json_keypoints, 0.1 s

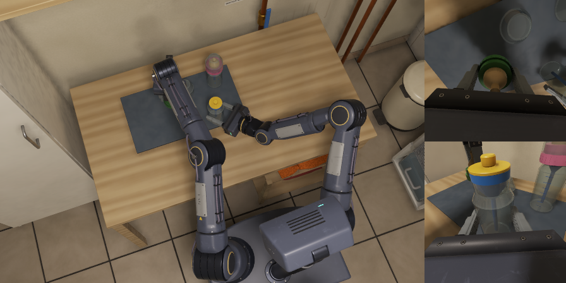R 584 18 63, 74 62 -26, 65 -76 0, 59. L 669 152 93, 0 0 -100, -42 -91 0, 63. Base. Camera -54 226 1659, 31 -10 -95, -33 -95 -1
{"right": {"points": [496.0, -56.8, 93.9, 558.8, 48.1, 62.5, 609.8, -11.8, 62.8]}, "left": {"points": [669.0, 152.1, 212.5, 652.1, 114.5, 92.5, 686.5, 189.7, 92.6]}, "base": [0.0, 0.0, 0.000]}

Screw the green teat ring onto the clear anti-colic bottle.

{"right": {"points": [495.9, -56.9, 94.0, 562.0, 44.3, 62.6, 606.5, -8.1, 62.9]}, "left": {"points": [647.4, 117.7, 261.8, 634.1, 83.9, 141.8, 661.0, 151.7, 141.9]}, "base": [0.0, -0.1, 0.000]}
